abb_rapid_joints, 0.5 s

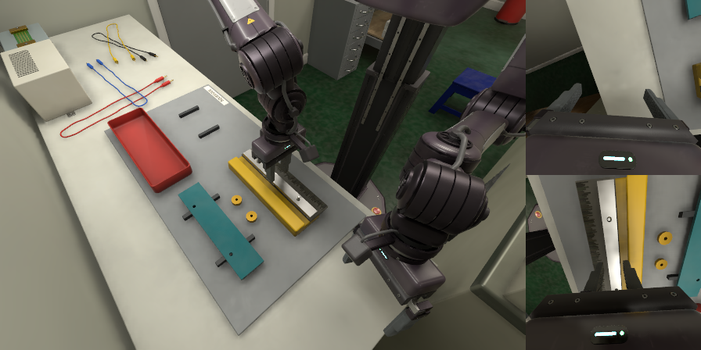R joints 72 20 -95 88 -78 -17 77, 436 -47 73, 0 0 -100, 99 -16 0, 33. L joints 11 6 -10 98 20 -93 -44, 548 235 110, 26 8 -96, -53 -82 -21, 110. Torso joints 831. Base. Camera 734 173 554, -44 -40 -80, -66 75 -1
T_ROB_R: MoveAbsJ [71.7,20.4,-95.4,88.5,-77.6,-16.8,76.5], vmax, fine, tool0;
T_ROB_R: g_MoveTo 33.2;
T_ROB_L: MoveAbsJ [10.9,6.3,-9.5,97.7,20.3,-92.9,-44.5], vmax, fine, tool0;
T_ROB_L: g_MoveTo 110.0;
Set_torso [831.5];
Set_base [0.0,0.0,0.0];

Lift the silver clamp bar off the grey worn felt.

T_ROB_R: MoveAbsJ [73.3,19.1,-102.6,86.8,-70.6,-15.1,76.3], vmax, fine, tool0;
T_ROB_L: MoveAbsJ [10.9,6.3,-9.5,97.8,20.3,-93.1,-44.5], vmax, fine, tool0;
Set_torso [830.2];
Set_base [-0.2,0.1,0.0];
